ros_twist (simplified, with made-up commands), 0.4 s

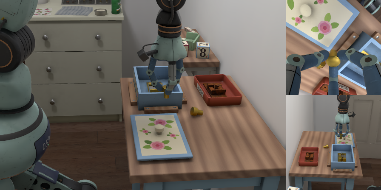R 397 -31 101, 1 -1 -100, -22 97 -1, 19, tips 0 -17 146, 15 8 145, -16 10 146. Base. Camera 346 -911 541, -1 88 -47, 100 3 2

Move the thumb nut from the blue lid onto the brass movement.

twist: {linear: {x: -0.020, y: 0.109, z: 0.006}, angular: {x: 0.00, y: 0.02, z: 1.28}}
gripper: {position: 0.004}
thumb: {thumb_x: 0.000, thumb_y: 0.000, thumb_z: 0.000}
index: {index_x: 0.000, index_y: 0.000, index_z: 0.000}
middle: {middle_x: 0.000, middle_y: 0.000, middle_z: 0.000}
cmd_vel: {linear: {x: 0.000, y: 0.000}, angular: {z: 0.000}}
